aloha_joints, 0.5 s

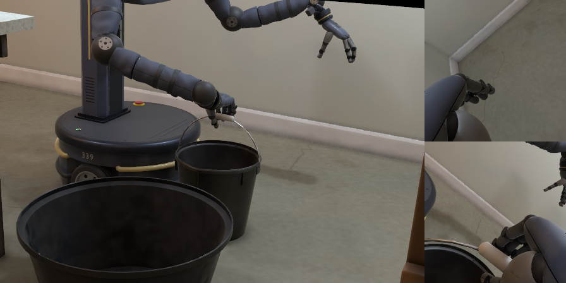R joints 17 30 -31 70 100 -74 -100, 428 -142 374, -4 42 -91, -9 90 42, 20, tips 15 29 124, 21 65 125, 4 64 125, -12 64 122, -28 66 109. L joints 31 17 14 76 19 -74 -18, 635 408 513, 0 0 -100, -100 0 0, 96, tips 15 12 123, 21 -106 124, 4 -106 125, -13 -107 122, -28 -104 102. Torso joints 381. Camera 1278 -1957 1007, -41 85 -33, 89 45 5
[0.539, 0.300, 0.240, 1.321, 0.328, -1.300, -0.309, 1.00, 0.015, 0.012, 0.123, 0.021, -0.106, 0.124, 0.004, -0.106, 0.125, -0.013, -0.107, 0.122, -0.028, -0.104, 0.102, 0.303, 0.524, -0.544, 1.223, 1.750, -1.296, -1.741, 0.21, 0.015, 0.029, 0.124, 0.021, 0.065, 0.125, 0.004, 0.064, 0.125, -0.012, 0.064, 0.122, -0.028, 0.066, 0.109, 0.381]

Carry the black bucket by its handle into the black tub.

[0.539, 0.300, 0.240, 1.321, 0.328, -1.300, -0.309, 1.00, 0.015, 0.012, 0.123, 0.021, -0.106, 0.124, 0.004, -0.106, 0.125, -0.013, -0.107, 0.122, -0.028, -0.104, 0.102, 0.302, 0.528, -0.544, 1.233, 1.750, -1.295, -1.733, 0.04, 0.015, 0.038, 0.124, 0.021, 0.056, 0.125, 0.004, 0.054, 0.125, -0.012, 0.053, 0.122, -0.027, 0.056, 0.109, 0.381]
